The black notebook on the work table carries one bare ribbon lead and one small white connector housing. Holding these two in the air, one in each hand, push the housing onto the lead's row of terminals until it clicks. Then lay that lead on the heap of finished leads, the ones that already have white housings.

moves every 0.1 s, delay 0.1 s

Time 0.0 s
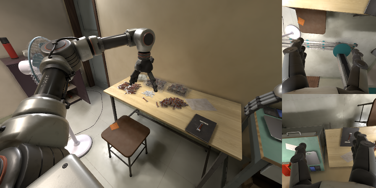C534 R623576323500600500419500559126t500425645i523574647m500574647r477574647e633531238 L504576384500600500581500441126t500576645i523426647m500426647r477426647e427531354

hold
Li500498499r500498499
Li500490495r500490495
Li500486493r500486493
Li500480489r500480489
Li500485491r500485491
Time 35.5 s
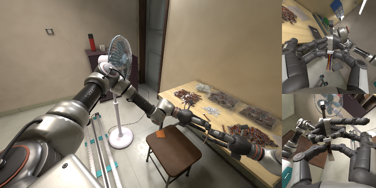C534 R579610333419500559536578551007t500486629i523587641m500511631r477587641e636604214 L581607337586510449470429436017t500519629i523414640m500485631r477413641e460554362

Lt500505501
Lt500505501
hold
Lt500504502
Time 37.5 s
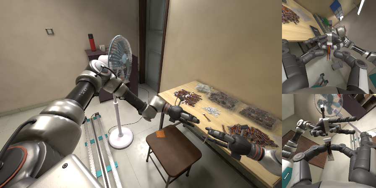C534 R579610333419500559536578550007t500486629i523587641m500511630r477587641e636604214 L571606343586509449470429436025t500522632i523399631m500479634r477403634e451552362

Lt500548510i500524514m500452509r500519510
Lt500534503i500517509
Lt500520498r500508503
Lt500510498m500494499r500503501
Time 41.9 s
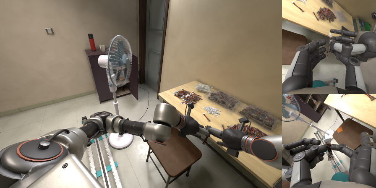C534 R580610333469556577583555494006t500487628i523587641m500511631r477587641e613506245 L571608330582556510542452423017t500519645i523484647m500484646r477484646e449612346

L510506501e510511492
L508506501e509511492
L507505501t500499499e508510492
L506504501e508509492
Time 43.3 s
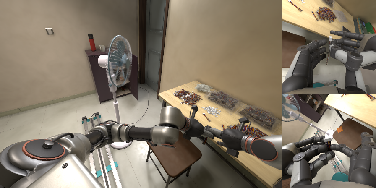C534 R579610333469556577583555494006t500487629i523587640m500511631r477587640e613506245 L576612331582556510542452423012t500516645i523486647m500486647r477487647e456621339

Lt500495500i500505500m500505500r500505500
Li500505500m500505500r500505500
Lt500495500i500505500m500505500r500505500
Lt500495500i500505500m500505500r500505500
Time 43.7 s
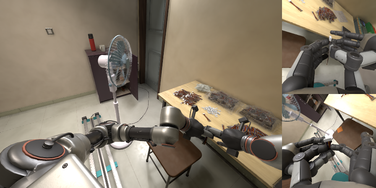C534 R579610333469556577583555494006t500487629i523587640m500511631r477587640e612506245 L576612331582556510542452423002t500511645i523492647m500492647r477492647e456621339

Lt500495500r500503500
Lt500493497i500504498m500504498r500503498
Lt500484491i500509495m500509495r500507496
Lt500481488i500511494m500511494r500509495
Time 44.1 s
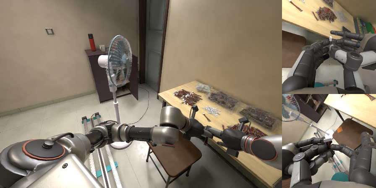C534 R579610333469556577583555494006t500487629i523587640m500511631r477587640e612506245 L576612331582556510542452423000t500509645i523494647m500493647r477496646e456621339

Lt500482490i500510495r500507497
Lt500483491i500510496m500514494
Lm500516493r500503499
hold
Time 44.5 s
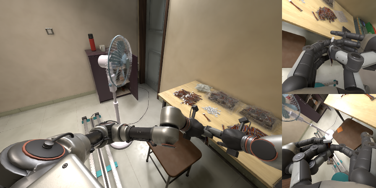C534 R579610333469556577583555494007t500486629i523587640m500510630r477587640e612506245 L576612331582556510542452423000t500506643i523497646m500492647r477500644e456621339

hold
L500500500
hold
hold
Lm500517492r500503499
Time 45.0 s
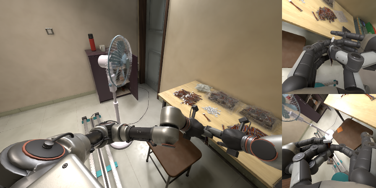C534 R579610333469556577583555494007t500486629i523587640m500510630r477587640e612506245 L576612331582556510542452423000t500506643i523497646m500492647r477500644e456621339

Ri500499501m500496498r500499501
hold
hold
hold
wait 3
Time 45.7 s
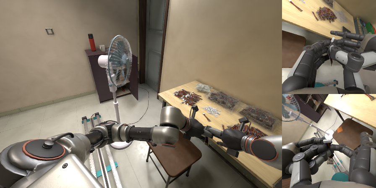C534 R579610333469556577583555494007t500486629i523587641m500510630r477587641e612506245 L576612331582556510542452423000t500506643i523497646m500492647r477500644e456621339

Li500507496m500518491r500502499
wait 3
Rt500502499m500498500
Rt500501500m500499500
Rt500499500m500501500
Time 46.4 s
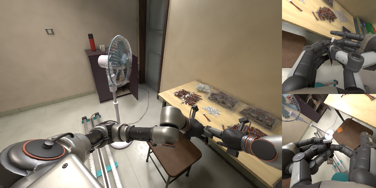C534 R579610333469556577583555494007t500486629i523587641m500510630r477587641e612506245 L576612331582556510542452423000t500506643i523497645m500492647r477500645e456621339

Rt500498500m500502500
Rt500497500m500503500
Rt500496500m500504500 Lt500485492i500507497m500519490r500502500
Rt500490501i500506496m500509500r500506496
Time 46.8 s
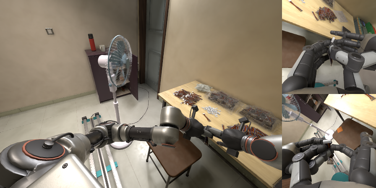C534 R579610333469556577583555494009t500485629i523587641m500512630r477587641e612506245 L576612331582556510542452423000t500506643i523497645m500492647r477500645e456621339

Rt500489501i500511493r500511493
Rt500490501i500512492r500512492 Li500504499
Rt500493500i500510492r500510492
Rt500496499i500506495r500506495
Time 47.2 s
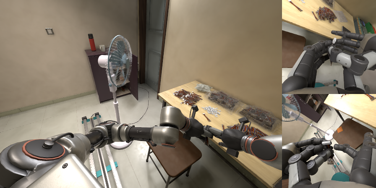C534 R579610333469556577583555494027t500475630i523596635m500520630r477596635e612506245 L576612331582556510542452423000t500506643i523499645m500492647r477499645e456621339

Rt500499499
Ri500504496r500504496
Rt500502500
Ri500502498r500502498 Li500503499m500520490
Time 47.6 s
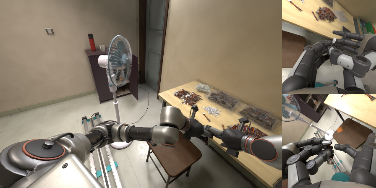C534 R579610333469556577583555494031t500472629i523601631m500521631r477601631e612506245 L576612331582556510542452423000t500506643i523499645m500492647r477499645e456621339

Rt500503500i500504496r500504496
Rt500503500i500504496r500504496
Rt500503500
R501499501502501499500
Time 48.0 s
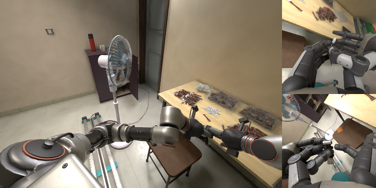C534 R579610333469556577583555494028t500475629i523600632m500521631r477600632e612506245 L576612331582556510542452423000t500506643i523499645m500492647r477499645e456621339

R502497502505503498500t500502500
R503495504507505496500 Lm500521489
R505493505509506495500
R506493505510507496500
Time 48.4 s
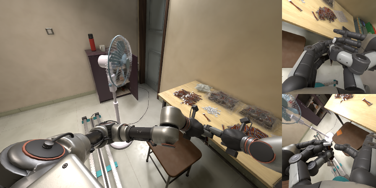C534 R580609334474551582584553494026t500477629i523599632m500521631r477599632e610505246 L576612331582556510542452423000t500506643i523499645m500492647r477499645e456621339

R506494504509505497500
hold
hold
hold
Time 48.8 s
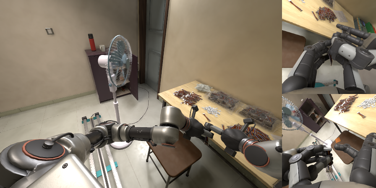C534 R583606336481543589586550494026t500477629i523599632m500521631r477599632e608505248 L576612331582556510542452423000t500506643i523499645m500492647r477499645e456621339

R502501500502500500500 L501501500501499500500e504504496
R504502501504500501500 L503503500502498501500e508508492
R507504501506500502500 L507505500502498501500e511510489
R509505501508500502500 L509507501503497501500e513511487
